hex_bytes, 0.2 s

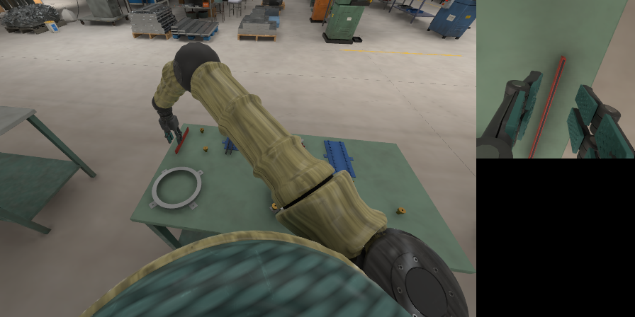R -361 690 745, 0 100 0, -99 0 14, 42. Base. Camera 776, 0 76 65, 100 0 0

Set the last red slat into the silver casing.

8027FC80780380080F9FE800800800
